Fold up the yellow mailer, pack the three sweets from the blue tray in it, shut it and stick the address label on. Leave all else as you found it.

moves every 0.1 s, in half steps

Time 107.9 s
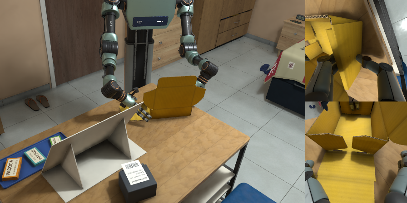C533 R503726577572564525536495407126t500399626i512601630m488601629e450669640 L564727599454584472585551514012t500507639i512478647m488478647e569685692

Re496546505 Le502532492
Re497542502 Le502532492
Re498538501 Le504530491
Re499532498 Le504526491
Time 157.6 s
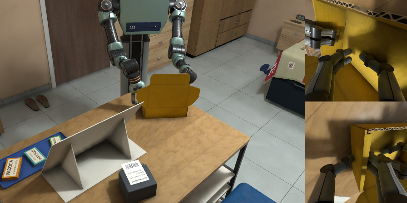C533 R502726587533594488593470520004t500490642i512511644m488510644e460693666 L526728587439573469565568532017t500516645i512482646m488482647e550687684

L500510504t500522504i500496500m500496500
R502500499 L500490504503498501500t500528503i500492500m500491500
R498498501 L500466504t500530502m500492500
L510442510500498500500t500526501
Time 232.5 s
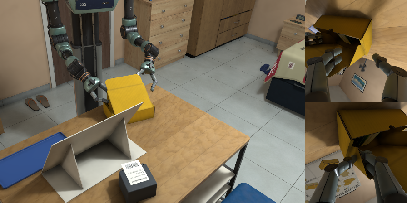C533 R456709569574554460564462566000t500495644i512508647m488510647e374671662 L503705604488555417591540513074t500549645i512458647m488457647e472672722

L569488537504502502500
L560466505517508513500t500500501
L537442472531514526500
L513426446542518534500
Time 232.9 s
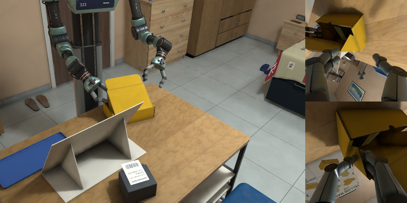C533 R456709570574555460564462566000t500495644i512508647m488509647e374671662 L514698606477562425587547513080t500550645i512452647m488452646e490669719

L496420436548520537500
L472430431546518536500
Rt500525485i500471482 L449440430539516536500
L423466440525512527500
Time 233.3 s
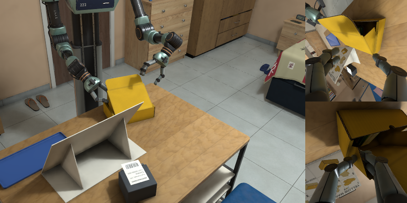C533 R456709569574555460564462566000t500495644i512508647m488509647e374671662 L506683590448572455573566521080t500549646i512452647m488452646e498657687

L407486449514506520500
L412508470510502513500
L425518485507500508500
L453522502502500503500
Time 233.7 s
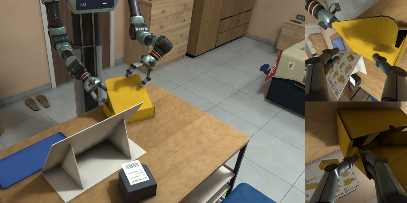C533 R456709569574554460564462566000t500495644i512508647m488510647e374671662 L489685584441570461567570524080t500549646i512452647m488452646e489655678

L476520511
L493512511
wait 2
R499500503t500519490i500477487m500477488
Rt500507497i500492496m500492497
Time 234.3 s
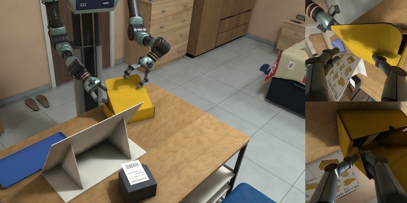C533 R456709570574555460564462566000t500495644i512508647m488510647e374671663 L487687586441570460567570524079t500548646i512452647m488452646e486657679

R498500505t500499500i500501500m500501500
Rt500498500i500502500m500502500 Lt500501499
R498498505t500497500i500503500m500503500
R498496508t500496500i500504500m500503500
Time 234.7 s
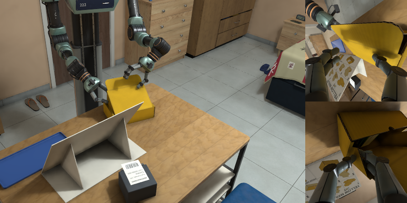C533 R455710570574555461564461566002t500492644i512511647m488512647e374671663 L487688585441570460567570524079t500549645i512452647m488452646e486657680

R488486520t500486500i500511499m500512499 Lt500501500
R478476533t500482500i500511499m500510499
R467474535 L498498504
R456478520t500494501i500505500m500503500 L498500504
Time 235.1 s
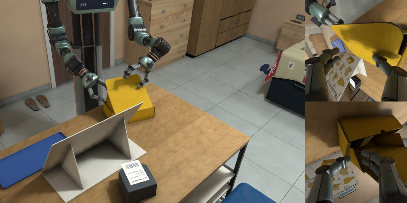C533 R451706576574555461564461566029t500476645i512521646m488522646e370672669 L487688586441570460567570524080t500549645i512452647m488452646e486657680

R439486493 Lt500501500
R433490467503500501500t500502500 L498502504
R460484445513496507500t500502500 L497508506500498500500t500502501
R501472433525492511500t500501500 L494516510
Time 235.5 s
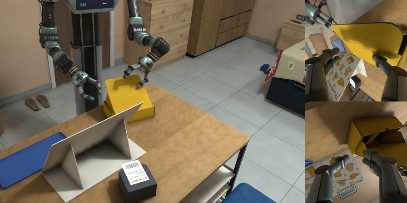C533 R440703570573558464564460565030t500475645i512523646m488523646e358671660 L487688586441570460567570524080t500549645i512452647m488452646e486657680

R546464431532490516500 L495522512500498500500
R575462437537488521500 L496522514
R595470458537488521500 L496520514497500499500
R605480478535490517500 L493522513
